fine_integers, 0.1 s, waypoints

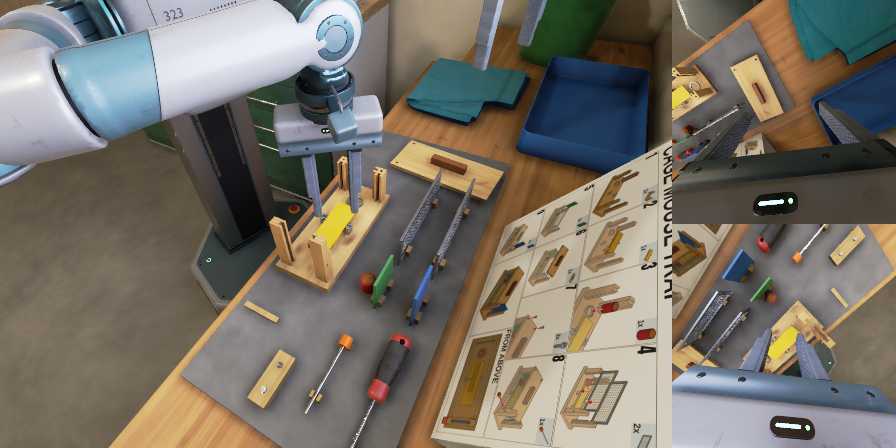R 585 -46 966, 0 0 -100, -56 -83 0, 44. L 557 385 1057, 0 0 -100, 0 100 0, 128. Base. Camera 904 -269 1362, -55 38 -75, 63 78 -7
58514,-4612,96631,-30047,9111,48,4439,55677,38481,105732,14,-31400,34,12800,0,0,0

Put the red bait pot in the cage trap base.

62822,-4119,96629,-31410,750,-65,4439,55694,38450,105729,14,-31406,22,12800,22,-24,-1
